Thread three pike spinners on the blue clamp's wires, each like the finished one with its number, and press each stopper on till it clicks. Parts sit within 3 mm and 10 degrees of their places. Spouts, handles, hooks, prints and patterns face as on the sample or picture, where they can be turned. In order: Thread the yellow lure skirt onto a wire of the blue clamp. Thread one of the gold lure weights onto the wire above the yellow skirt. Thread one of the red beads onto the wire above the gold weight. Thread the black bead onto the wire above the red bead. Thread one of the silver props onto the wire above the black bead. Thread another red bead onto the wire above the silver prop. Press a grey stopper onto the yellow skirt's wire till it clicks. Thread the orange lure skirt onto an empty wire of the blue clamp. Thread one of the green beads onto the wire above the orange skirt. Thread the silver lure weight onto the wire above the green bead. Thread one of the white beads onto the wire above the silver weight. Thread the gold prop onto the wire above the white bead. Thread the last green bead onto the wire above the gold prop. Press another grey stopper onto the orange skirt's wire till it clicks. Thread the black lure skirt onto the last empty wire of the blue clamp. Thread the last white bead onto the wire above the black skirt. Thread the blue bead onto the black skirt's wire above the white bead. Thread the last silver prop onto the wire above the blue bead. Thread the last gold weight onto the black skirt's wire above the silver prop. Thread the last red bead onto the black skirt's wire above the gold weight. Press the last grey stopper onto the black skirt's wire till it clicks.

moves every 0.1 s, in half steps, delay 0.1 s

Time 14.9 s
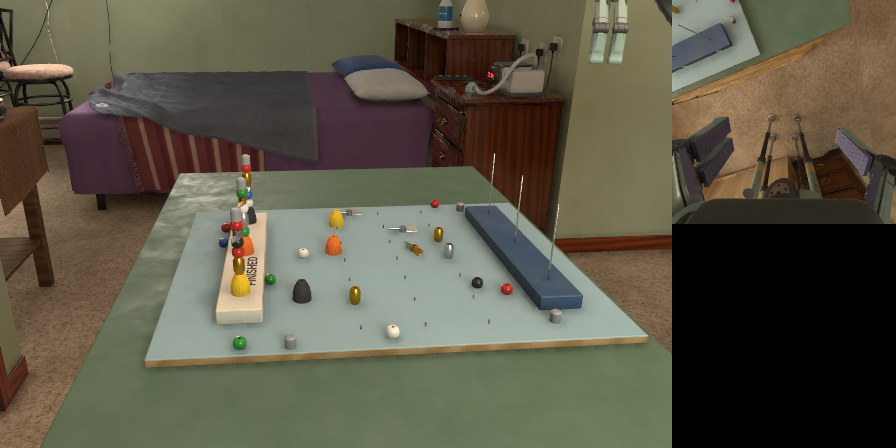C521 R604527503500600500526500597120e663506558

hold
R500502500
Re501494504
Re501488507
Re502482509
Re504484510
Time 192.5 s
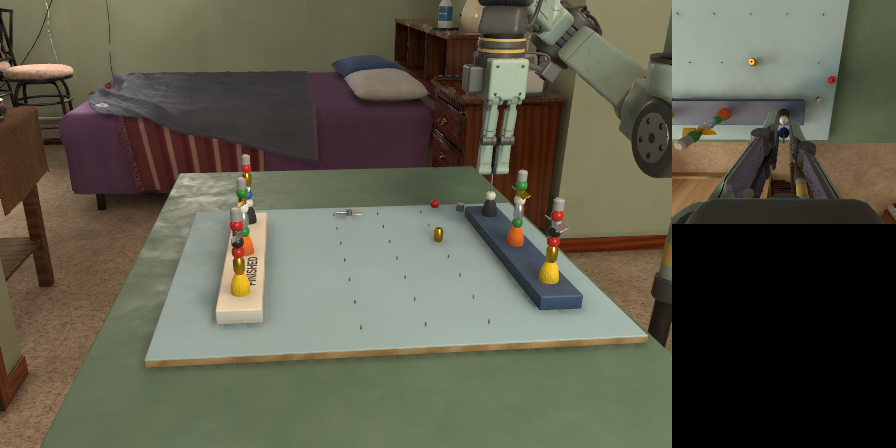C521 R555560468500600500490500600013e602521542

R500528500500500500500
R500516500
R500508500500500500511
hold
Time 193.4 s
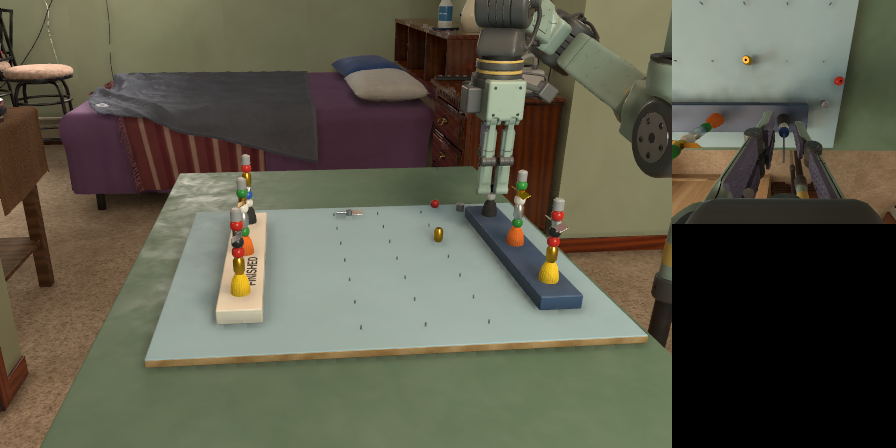C521 R555566468500600500490500600024e602524543

R500454500
R493434501e495466488
R480428504e491460484
R455440510
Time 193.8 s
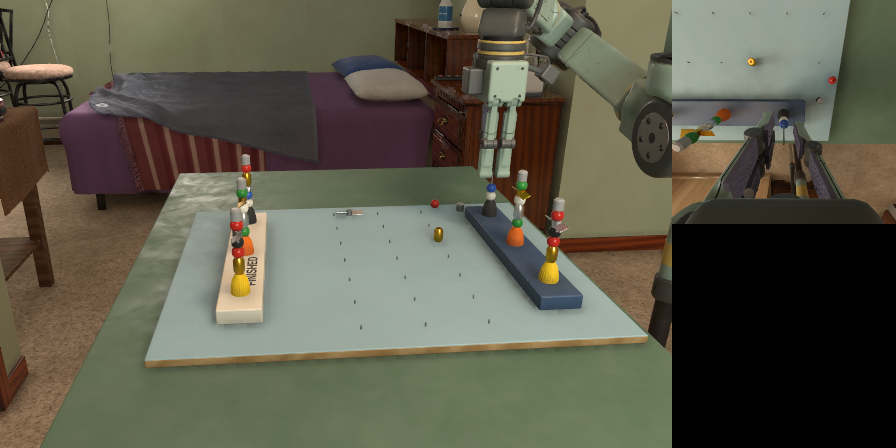C521 R555558468500600500490500600024e601521542

R434460515500498500500
R414490519
R401512523e449506486
R395532525500498500500e447512485
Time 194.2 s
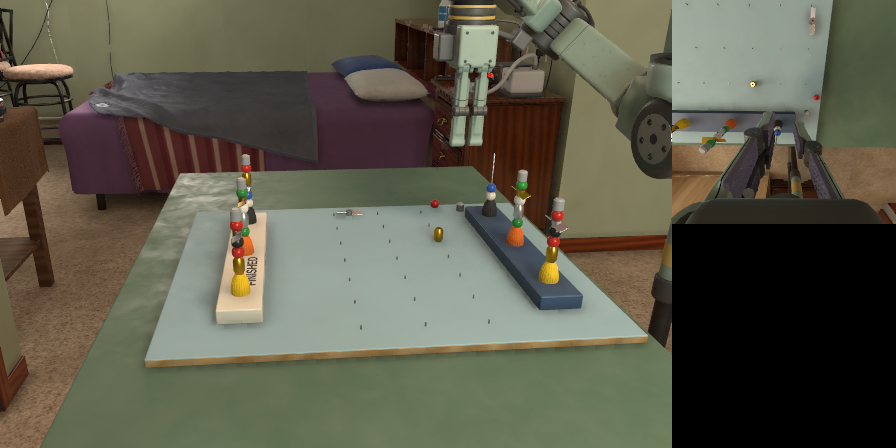C521 R542549471500600500490500599024e595517539

R401544523
R402554521501498502500
R409558520
R421560518
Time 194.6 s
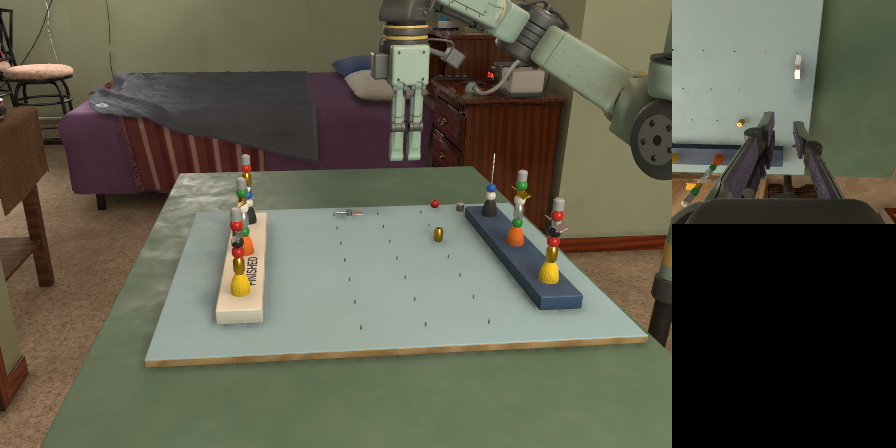C521 R521557476501600499488501599024e583521536

R432560516
R451550511500498503500
R473536505
R489522502
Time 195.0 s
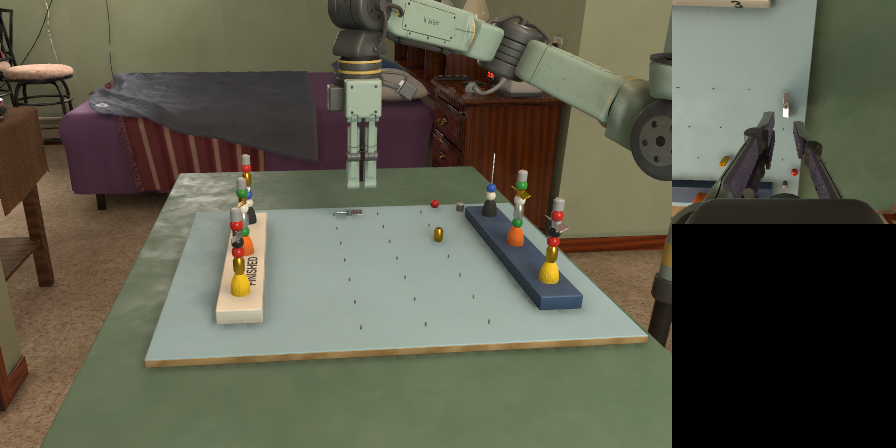C521 R507568479501600500488501599024e576527534

R496514501501500502500
hold
R500504500
hold
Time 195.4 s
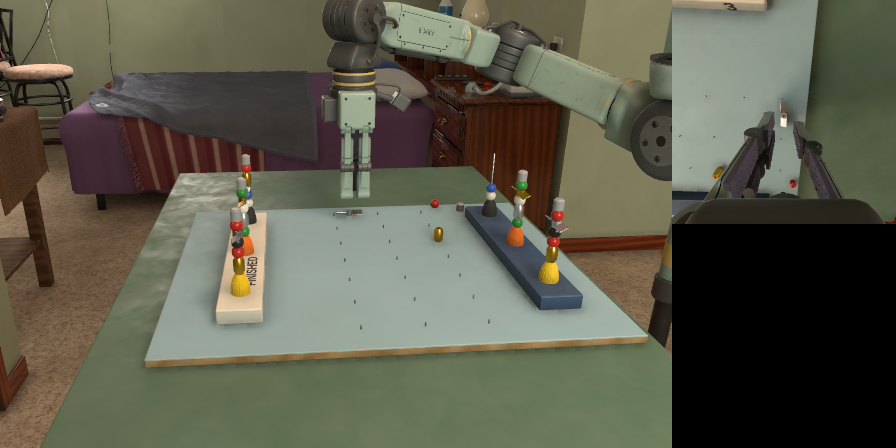C521 R505572480500600500488500599024e575529534

hold
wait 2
R500516500500502500500
R502532499500504500500
R502536499
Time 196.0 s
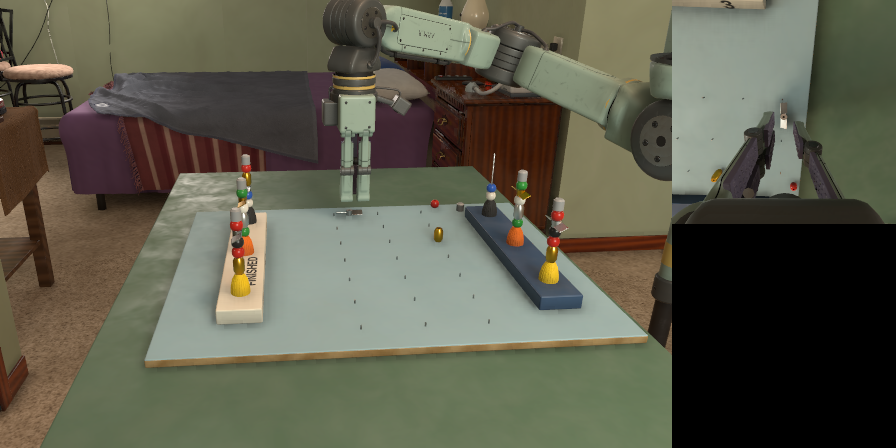C521 R506574480500600500488500599024e575529534

R500528500
R500518500
R500510500
R500504500
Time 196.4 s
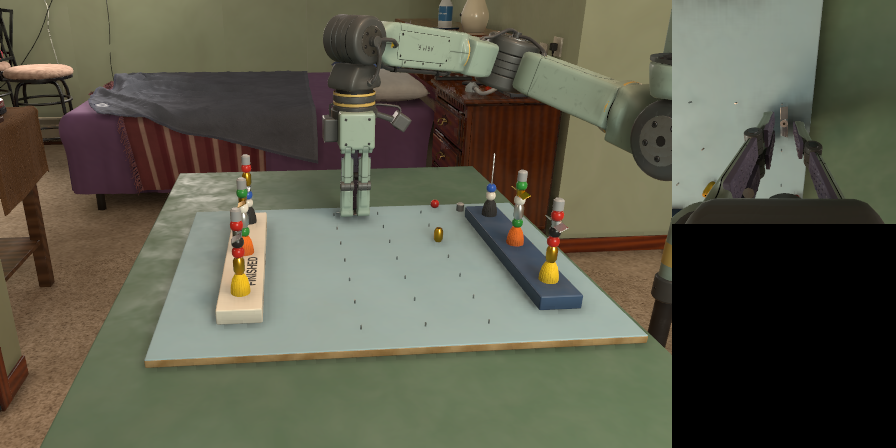C521 R506579479500600500489500599024e575532535

R500502500
R500500500500500500484
R500500500
hold
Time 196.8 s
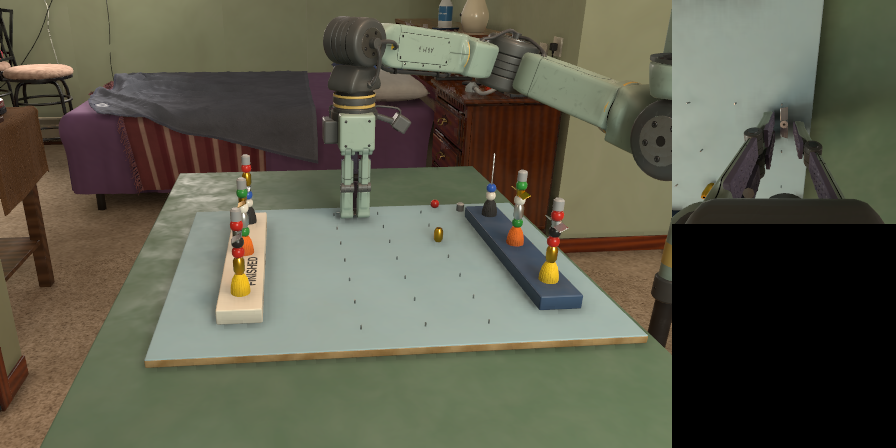C521 R506580480500600500489500599024e575533535

R500502500
hold
hold
hold
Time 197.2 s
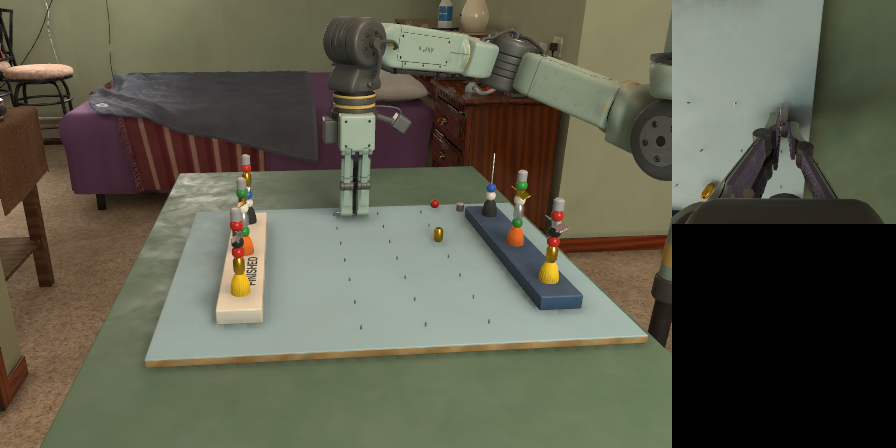C521 R506580480500600500489500599009e575533535

hold
R502486499500502500500
R506472498500506500500
R519458494500516500500
R532456494500528500500
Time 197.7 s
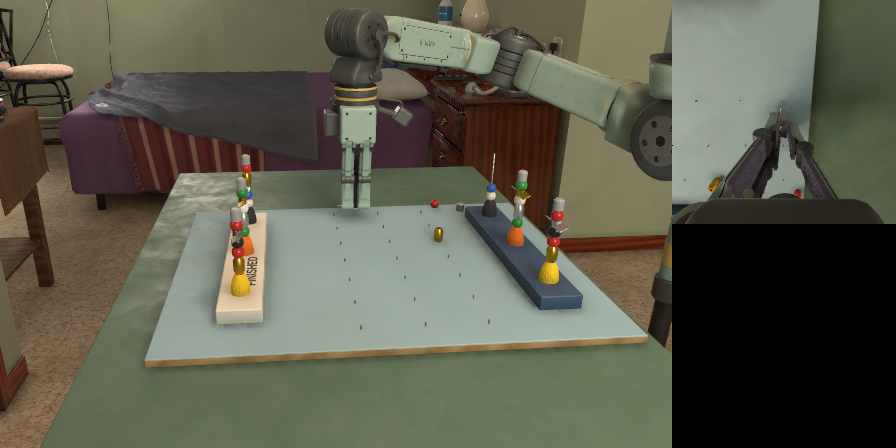C521 R507576479500600500492500600009e576531535

R540456492500534500500
R545460490500538500500
R543466489500538500500
R543468489499538498500
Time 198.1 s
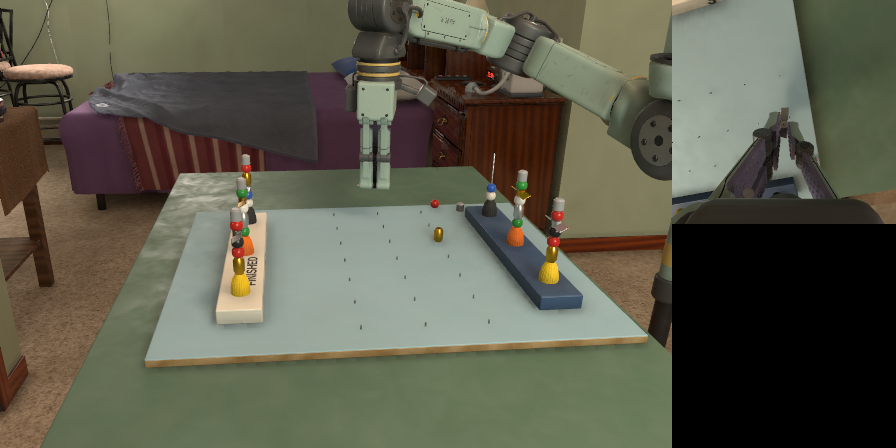C521 R515567477500600500517500598009e580525536

R543470489499538498500
R545470490499540498500e533464501
R545472490500540500500e534462500
R543472489500538500500e534464500
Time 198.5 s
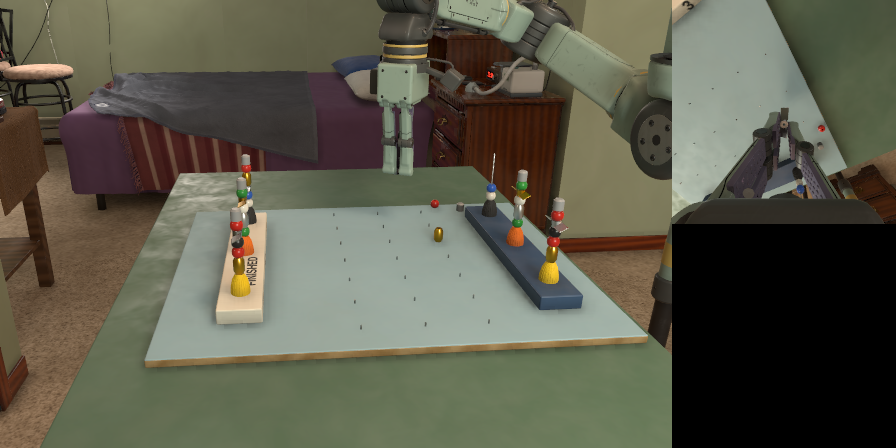C521 R524561475500600500545500589009e587519537

R543476489499538498500
R545476488499538498500
R545478488500538497500e530480501
R545478490500538497500e520498504
